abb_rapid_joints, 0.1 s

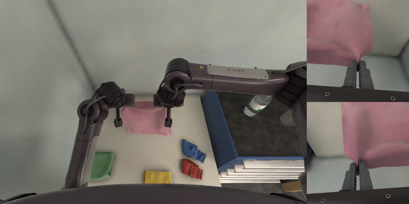R joints 81 27 -94 107 -78 -36 165, 498 -57 1106, 45 0 -89, -2 100 -1, 5. L joints 3 2 -10 117 -38 -94 47, 499 127 1105, 45 -1 -89, 1 100 0, 5. Torso joints 941. Base. Head 0 54. Camera 129 0 1642, 58 0 -82, 0 -100 0
T_ROB_R: MoveAbsJ [81.3,27.0,-94.2,106.6,-78.2,-36.4,165.5], vmax, fine, tool0;
T_ROB_R: g_MoveTo 5.5;
T_ROB_L: MoveAbsJ [2.5,1.6,-9.5,117.3,-37.7,-93.5,46.9], vmax, fine, tool0;
T_ROB_L: g_MoveTo 4.9;
Set_torso [940.8];
Set_base [0.0,0.0,0.0];
Set_head [0.0,54.4];

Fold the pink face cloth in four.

T_ROB_R: g_MoveTo 7.0;
T_ROB_L: MoveAbsJ [2.6,1.7,-9.6,117.3,-37.7,-93.5,46.9], vmax, fine, tool0;
T_ROB_L: g_MoveTo 6.1;
